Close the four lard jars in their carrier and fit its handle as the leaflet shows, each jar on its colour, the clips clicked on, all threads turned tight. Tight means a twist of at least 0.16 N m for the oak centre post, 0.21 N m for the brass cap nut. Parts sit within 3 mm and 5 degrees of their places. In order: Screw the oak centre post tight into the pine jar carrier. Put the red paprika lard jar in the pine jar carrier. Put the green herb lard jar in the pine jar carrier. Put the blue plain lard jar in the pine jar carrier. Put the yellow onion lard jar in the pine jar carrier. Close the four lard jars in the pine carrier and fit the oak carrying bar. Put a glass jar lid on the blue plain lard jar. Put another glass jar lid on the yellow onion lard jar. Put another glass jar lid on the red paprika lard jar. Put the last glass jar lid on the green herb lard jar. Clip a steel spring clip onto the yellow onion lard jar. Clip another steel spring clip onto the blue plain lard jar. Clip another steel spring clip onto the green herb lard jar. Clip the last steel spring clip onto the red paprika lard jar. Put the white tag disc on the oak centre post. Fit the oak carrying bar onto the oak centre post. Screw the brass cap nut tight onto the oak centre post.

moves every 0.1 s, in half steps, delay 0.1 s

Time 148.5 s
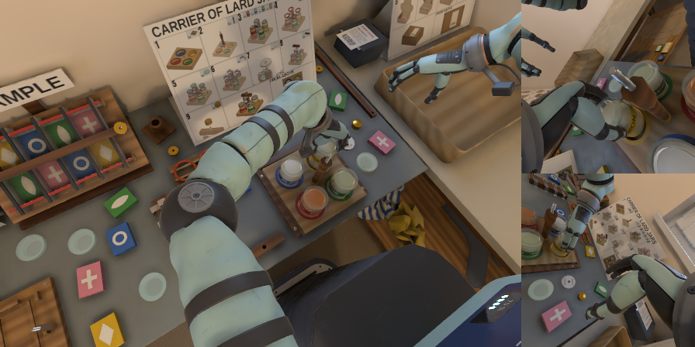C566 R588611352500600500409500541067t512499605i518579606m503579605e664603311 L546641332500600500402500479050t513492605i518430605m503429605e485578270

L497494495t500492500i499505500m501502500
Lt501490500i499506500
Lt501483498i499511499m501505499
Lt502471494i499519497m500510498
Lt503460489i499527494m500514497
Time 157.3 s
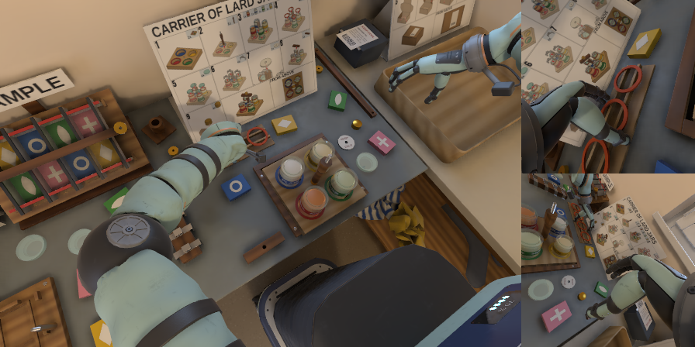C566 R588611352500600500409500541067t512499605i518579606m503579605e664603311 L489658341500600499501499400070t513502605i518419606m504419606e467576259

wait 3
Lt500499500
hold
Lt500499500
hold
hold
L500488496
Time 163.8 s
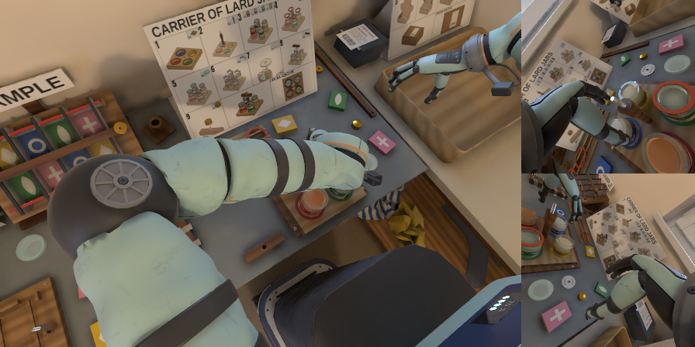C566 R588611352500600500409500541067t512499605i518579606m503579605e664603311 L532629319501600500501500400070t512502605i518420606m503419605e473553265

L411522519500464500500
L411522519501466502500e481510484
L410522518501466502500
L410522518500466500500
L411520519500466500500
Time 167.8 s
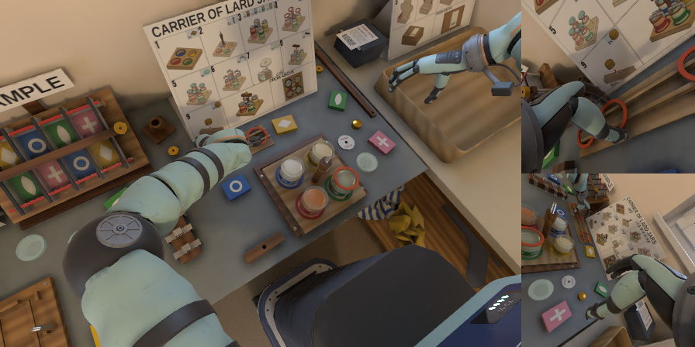C566 R588611352500600500409500541067t512499605i518579606m503579605e664603311 L474657333500600501571501430056t513495605i518426606m503426605e466573258

L515446493500506500500t500499500
L541440487500514500500e492456498
L566442481500522500500e499454503
L584454477497528499500
L595466475497530499500
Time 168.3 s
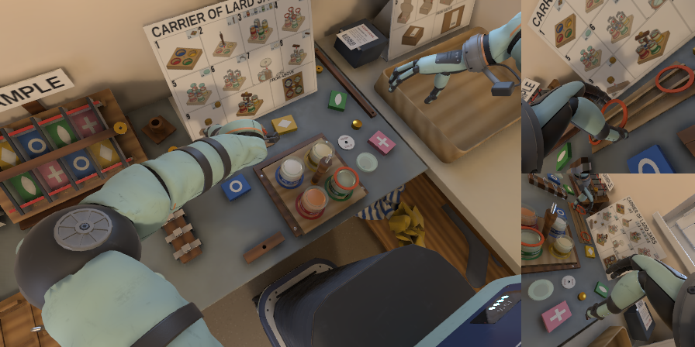C566 R588611352500600500409500541067t512499605i518579606m503579605e664603311 L485643330499600501562501421056t514495605i518426606m503427605e463562257

L596472474500532500500
L596472474499532498500
L596474474499532498500
L595474475500532500500
L589484476500530500500e526490524
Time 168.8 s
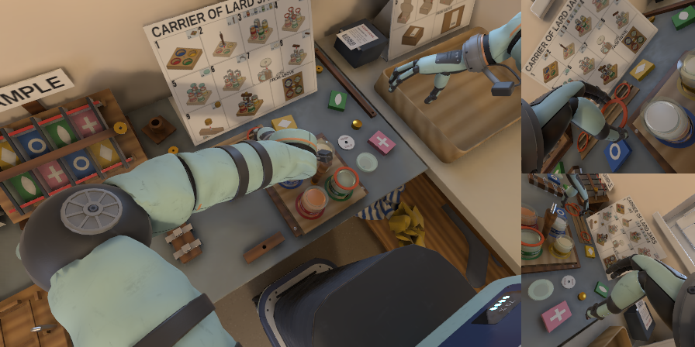C566 R588611352500600500409500541067t512499605i518579606m503579605e664603311 L512635324499600501535501406056t514495605i518426606m503427605e467558260

L576500479499524498500
L545516486499514498500
L516524492499506498500
L502516496
hold
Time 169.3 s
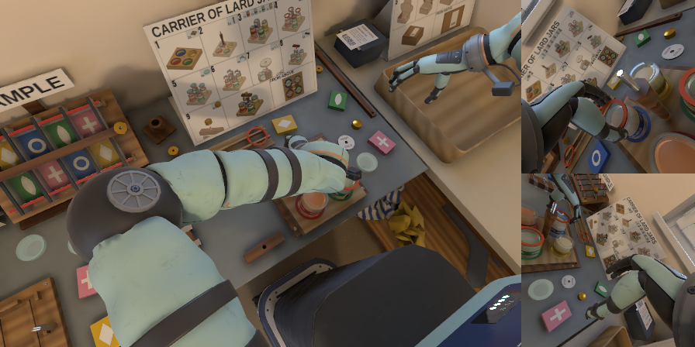C566 R588611352500600500409500541067t512499605i518579606m503579605e664603311 L526638320500600500520500402056t514495605i518426606m503427605e472559265

hold
hold
L501502497
L502508496
L501508497
L499504498
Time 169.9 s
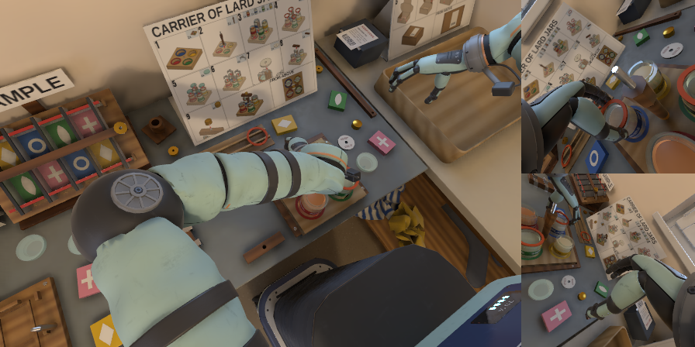C566 R588611352500600500409500541067t512499605i518579606m503579605e664603311 L526640320500600500521500402056t514495605i518426606m503427605e473561265

L500502496
hold
hold
L499496498
hold
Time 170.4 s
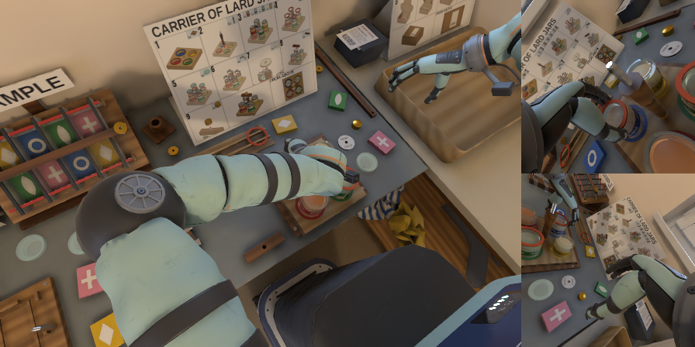C566 R588611352500600500409500541067t512499605i518579606m503579605e664603311 L526641320500600500521500402056t513495605i518426606m503426605e473562265

Lt500501500i500499500m500499500
Lt500502500i500498500m500498500
Lt500503500i500497500m500497500
Lt500505500i500495500m500495500
hold
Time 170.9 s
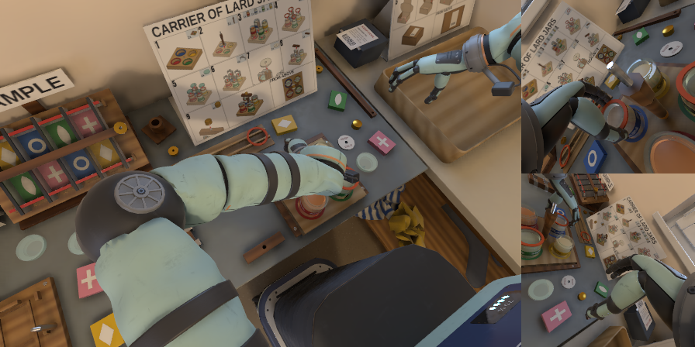C566 R588611352500600500409500541067t512499605i518579606m503579605e664603311 L526641320500600500521500402059t513496605i518425606m503425605e473562265

hold
Lt499502500
hold
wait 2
L498476497t500501500i500499500m500499500
L492458498500498500500
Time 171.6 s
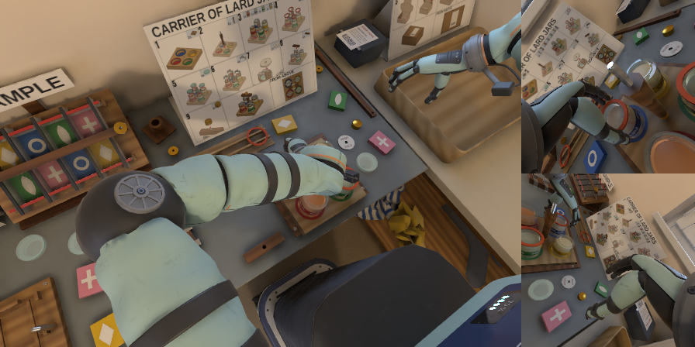C566 R588611352500600500409500541067t512499605i518579606m503579605e664603311 L526640320500600500521500402068t513501605i518421606m503421605e473562265

L460462499500486500500m500499500
L426478501500474500500
L407498501500466500500e473488475
L398512502500462500500
L396516503500462500500
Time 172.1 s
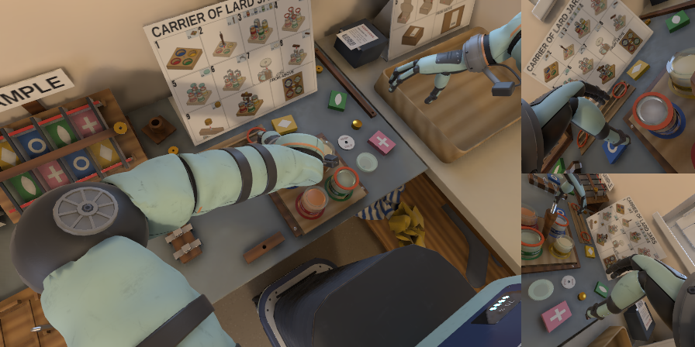C566 R588611352500600500409500541067t512499605i518579606m503579605e664603311 L509635321500600500541500409070t513502605i518420606m503420605e467556260

L396518503499462503500
L396518503499462503500
L396518503501464502500
L396518503500464500500
L398518502500462500500e493512493
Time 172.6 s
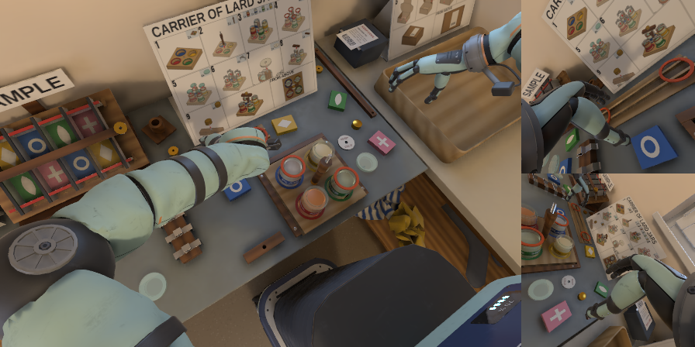C566 R588611352500600500409500541067t512499605i518579606m503579605e664603311 L480641322500600500571500429070t513502605i518420606m503420605e460559253

L405524502501464502500
L418530504501470502500
L447534502501482502500
L478532499501492502500
L496518498
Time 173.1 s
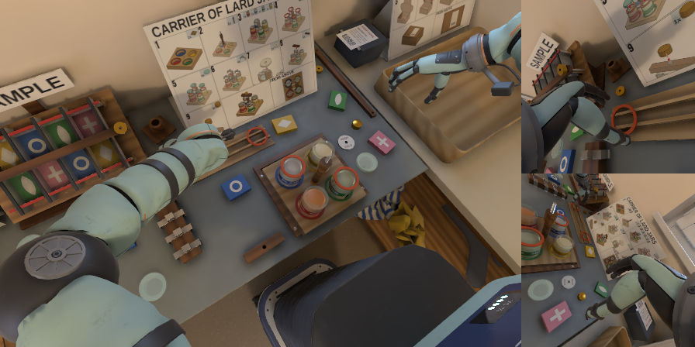C566 R588611352500600500409500541067t512499605i518579606m503579605e664603311 L459650323500600499587499450070t513502605i518420606m503420605e459565251

L501504497
hold
hold
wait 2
L501504497
L499510498
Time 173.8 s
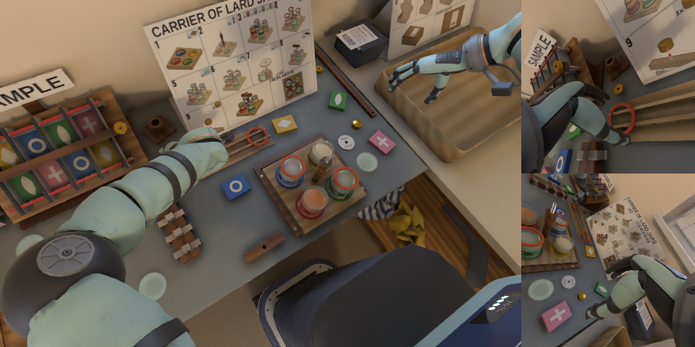C566 R588611352500600500409500541067t512499605i518579606m503579605e664603311 L459651323500600500587500450070t513502605i518420606m503420605e459567252

L499514498
L499516498
L499518498
L501520497
L501512497
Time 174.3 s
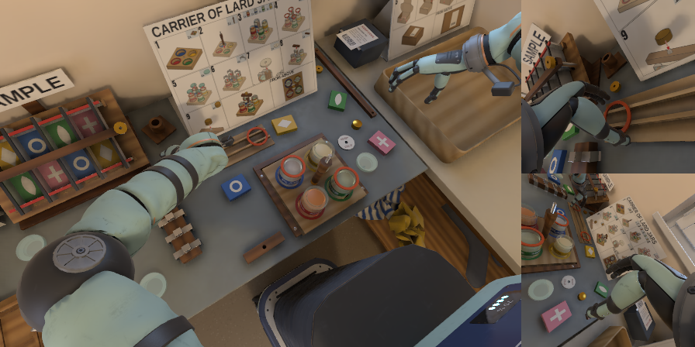C566 R588611352500600500409500541067t512499605i518579606m503579605e664603311 L458656324500600500587500450070t513502605i518420606m503420605e460570252

hold
hold
Lt501495500i500506500m500506500
Lt501492500i500507500m500507500
hold
hold
